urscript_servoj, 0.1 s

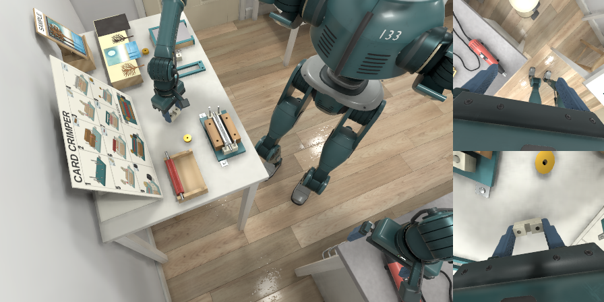R joints 97 70 -119 99 -91 68 -66, 428 -398 37, 1 0 -100, 100 9 1, 50. L joints 98 53 -91 91 -85 95 -142, 499 299 202, 0 0 -100, 0 -100 0, 110. Torso joints 426. Base. Camera 761 78 832, -37 -27 -89, -61 79 1
servoj([1.6995, 1.2206, -2.0720, 1.7285, -1.5892, 1.1818, -1.1600]) # right
rq_move(140) # right
servoj([1.7090, 0.9305, -1.5817, 1.5839, -1.4875, 1.6663, -2.4841]) # left
rq_move(0) # left
set_torso([0.426])
set_base([0.000, 0.000, 0.0000])

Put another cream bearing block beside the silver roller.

servoj([1.7899, 1.2274, -2.0614, 1.7888, -1.5624, 1.2721, -1.0486]) # right
rq_move(163) # right
servoj([1.7068, 0.9311, -1.5825, 1.5841, -1.4887, 1.6637, -2.4848]) # left
set_torso([0.428])
